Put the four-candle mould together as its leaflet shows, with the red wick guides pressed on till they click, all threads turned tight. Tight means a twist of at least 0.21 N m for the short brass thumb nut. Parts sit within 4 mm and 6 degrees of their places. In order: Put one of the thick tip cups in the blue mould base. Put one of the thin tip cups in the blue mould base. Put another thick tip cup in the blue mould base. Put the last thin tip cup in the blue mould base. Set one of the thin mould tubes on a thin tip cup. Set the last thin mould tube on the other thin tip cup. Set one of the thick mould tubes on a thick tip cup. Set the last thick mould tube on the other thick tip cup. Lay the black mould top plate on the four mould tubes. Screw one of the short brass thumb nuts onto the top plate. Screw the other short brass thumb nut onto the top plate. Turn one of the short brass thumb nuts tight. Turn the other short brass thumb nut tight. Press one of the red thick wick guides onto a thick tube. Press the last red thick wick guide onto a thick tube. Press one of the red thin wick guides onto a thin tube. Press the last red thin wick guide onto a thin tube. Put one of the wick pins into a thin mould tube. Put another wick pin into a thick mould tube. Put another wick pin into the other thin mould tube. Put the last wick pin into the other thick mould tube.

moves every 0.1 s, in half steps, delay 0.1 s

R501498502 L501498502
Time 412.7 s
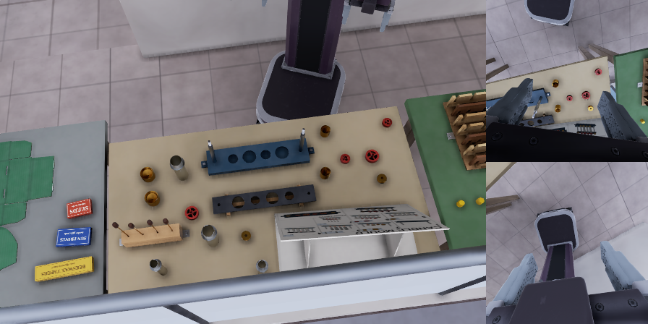C566 R486756497500600499404500528094e492654549 L566746461500600500596500471094e581653519

B501498502
B504494507
B507487513
B511480520
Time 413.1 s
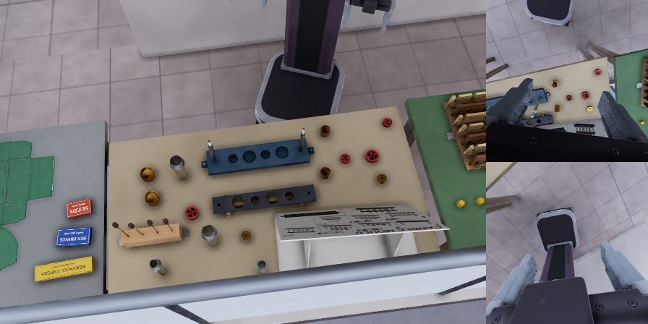C566 R486756496499600499404500527094e491654548 L566745461499600500596501472094e580653519

B515474527
B518469534
B522463540
R497500500 L497500500 B525458544
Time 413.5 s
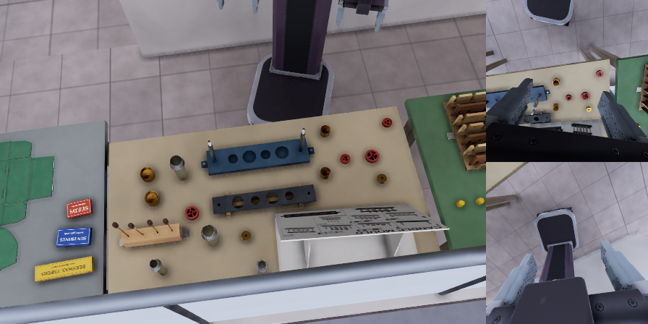C566 R478756488500600499402500518094e480654541 L561745460500600500598500481094e571653519

B528454549
B531450554
B533446558
B534444560
